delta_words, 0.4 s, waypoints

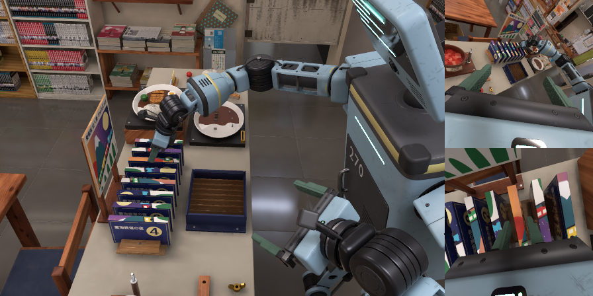R -222 843 967, -41 91 2, 3 0 100, 33. L 111 499 424, -51 42 75, 63 -41 66, 110. Base. Camera 977, 1 64 77, 100 -2 0

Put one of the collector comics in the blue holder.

R down 24 near 1 tipaway 0 L right 0 B500500500
